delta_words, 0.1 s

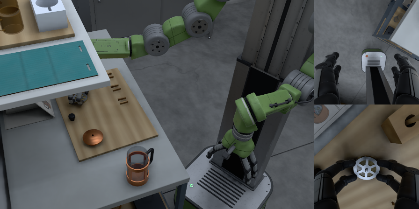R -283 1035 1099, -3 100 -2, 17 2 99, 45, tips 19 -31 133, 18 30 132, -18 29 131, -18 -30 132. L 280 915 680, -2 100 0, -75 -1 66, 126, tips 18 74 147, 18 -74 147, -18 -74 147, -18 74 147. Base. Camera 1901, 3 69 72, 100 -4 0

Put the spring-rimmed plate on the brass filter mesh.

R down 1 open 3t500499501i500502502m500502500r500498502 L right 0 tipaway 0 B500500500
